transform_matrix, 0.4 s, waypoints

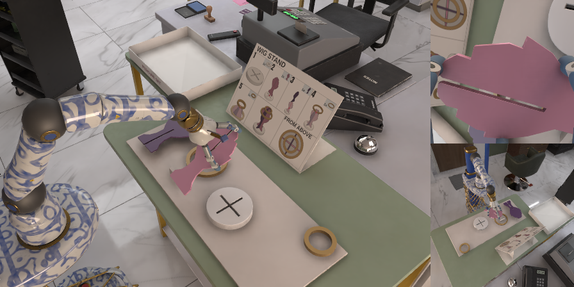R 615 -155 162, 51 -1 -86, -84 22 -50, 139, tips 0 -78 148, 67 39 147, -66 38 147. Base. Camera 109 -873 1045, 40 58 -71, 81 -58 -2
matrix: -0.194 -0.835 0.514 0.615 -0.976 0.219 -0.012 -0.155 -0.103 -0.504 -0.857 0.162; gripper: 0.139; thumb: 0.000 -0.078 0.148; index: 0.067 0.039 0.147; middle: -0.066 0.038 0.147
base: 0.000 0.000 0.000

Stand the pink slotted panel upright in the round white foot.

matrix: -0.129 -0.546 0.828 0.589 -0.979 0.201 -0.020 -0.215 -0.155 -0.813 -0.561 0.212; gripper: 0.124; thumb: 0.000 -0.042 0.152; index: 0.016 0.009 0.147; middle: -0.015 0.011 0.146
